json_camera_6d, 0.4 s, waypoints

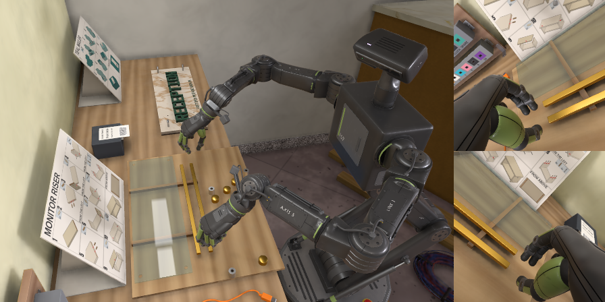R -123 -10 1386, -5 77 64, -94 18 -29, 23, tips 15 27 124, 24 65 126, 6 65 126, -10 40 66, -21 39 60. L -38 250 1081, -4 77 64, 95 -18 27, 22, tips 15 -28 124, 24 -65 126, 6 -65 125, -10 -40 66, -21 -39 59. Base. Camera 984, 1 -76 -65
{"right": {"position": [-0.123, -0.010, 1.386], "rotation": [0.335, 0.612, -0.717, -0.941, 0.179, -0.287], "gripper": 0.023, "thumb": [0.015, 0.027, 0.124], "index": [0.024, 0.065, 0.126], "middle": [0.006, 0.065, 0.126], "ring": [-0.010, 0.040, 0.066], "little": [-0.021, 0.039, 0.060]}, "left": {"position": [-0.038, 0.250, 1.081], "rotation": [-0.323, -0.617, 0.717, 0.945, -0.180, 0.272], "gripper": 0.022, "thumb": [0.015, -0.028, 0.124], "index": [0.024, -0.065, 0.126], "middle": [0.006, -0.065, 0.125], "ring": [-0.010, -0.040, 0.066], "little": [-0.021, -0.039, 0.059]}, "base": [0.000, 0.000, 0.000]}

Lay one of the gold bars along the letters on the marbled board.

{"right": {"position": [-0.133, 0.005, 1.399], "rotation": [0.222, 0.634, -0.741, -0.973, 0.101, -0.206], "gripper": 0.020, "thumb": [0.015, 0.029, 0.124], "index": [0.023, 0.065, 0.126], "middle": [0.006, 0.065, 0.126], "ring": [-0.010, 0.040, 0.066], "little": [-0.021, 0.038, 0.060]}, "left": {"position": [-0.043, 0.270, 1.089], "rotation": [-0.224, -0.636, 0.739, 0.973, -0.106, 0.204], "gripper": 0.019, "thumb": [0.015, -0.029, 0.124], "index": [0.024, -0.064, 0.126], "middle": [0.006, -0.064, 0.125], "ring": [-0.010, -0.040, 0.066], "little": [-0.021, -0.039, 0.059]}, "base": [0.000, 0.000, 0.000]}
